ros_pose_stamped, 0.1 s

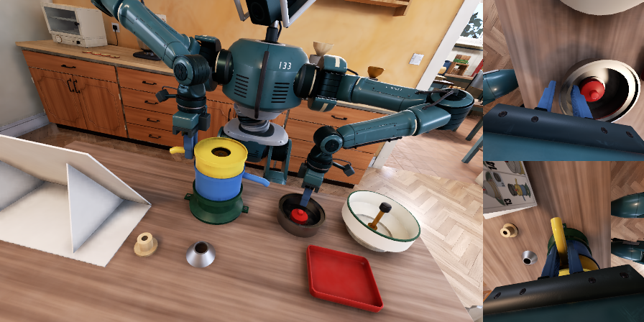R 376 -143 167, 1 -1 -100, -100 1 -1, 16. L 309 208 36, 2 0 -100, 97 -26 2, 30. Base. Camera 852 41 481, -84 -8 -54, -17 98 13
right_pose: {position: {x: 0.3763, y: -0.1434, z: 0.1673}, orientation: {x: 0.705, y: -0.710, z: 0.005, w: 0.001}}
right_gripper: {position: 0.0160}
left_pose: {position: {x: 0.3087, y: 0.2076, z: 0.0363}, orientation: {x: 0.792, y: 0.610, z: 0.007, w: 0.006}}
left_gripper: {position: 0.0304}
base: {forward: 0.0000, left: 0.0000, turn_left: 0.000}

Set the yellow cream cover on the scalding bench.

right_pose: {position: {x: 0.3763, y: -0.1434, z: 0.1675}, orientation: {x: 0.705, y: -0.709, z: 0.005, w: 0.001}}
right_gripper: {position: 0.0004}
left_pose: {position: {x: 0.3087, y: 0.2076, z: 0.0503}, orientation: {x: 0.792, y: 0.610, z: 0.007, w: 0.007}}
base: {forward: -0.0001, left: 0.0001, turn_left: 0.000}
